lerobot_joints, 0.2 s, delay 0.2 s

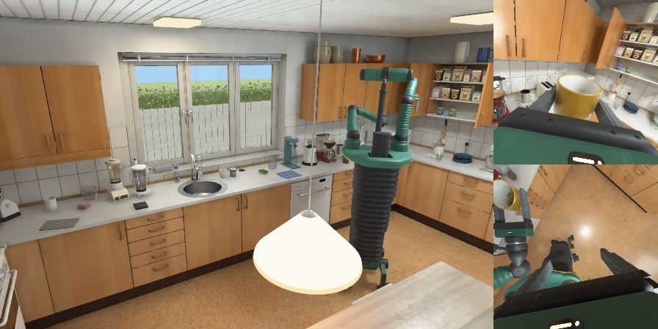R joints 24 5 5 62 0 113 -19, 376 -318 737, 0 0 -100, 0 -100 0, 110. L joints 8 48 73 111 39 -75 116, 598 -142 583, 97 -18 -14, -18 -98 0, 78. Torso joints 900. Base. Camera -2827 538 1161, 93 20 -30, 21 -98 -1
{"right_j1.pos": 23.9, "right_j2.pos": 4.8, "right_j3.pos": 4.6, "right_j4.pos": 62.0, "right_j5.pos": -0.4, "right_j6.pos": 113.1, "right_j7.pos": -19.4, "right_grip.pos": 100, "left_j1.pos": 7.9, "left_j2.pos": 48.0, "left_j3.pos": 72.9, "left_j4.pos": 111.3, "left_j5.pos": 38.7, "left_j6.pos": -75.3, "left_j7.pos": 115.6, "left_grip.pos": 71, "t1.pos": 900.2, "forward.pos": 0.0, "left.pos": 0.0, "turn_left.pos": 0.0}

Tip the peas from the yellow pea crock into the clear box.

{"right_j1.pos": 23.8, "right_j2.pos": 4.6, "right_j3.pos": 4.7, "right_j4.pos": 62.2, "right_j5.pos": -0.5, "right_j6.pos": 113.1, "right_j7.pos": -19.2, "right_grip.pos": 100, "left_j1.pos": 8.3, "left_j2.pos": 47.8, "left_j3.pos": 73.1, "left_j4.pos": 111.7, "left_j5.pos": 38.7, "left_j6.pos": -75.3, "left_j7.pos": 115.8, "left_grip.pos": 60, "t1.pos": 900.2, "forward.pos": -13.3, "left.pos": 44.5, "turn_left.pos": 1.2}
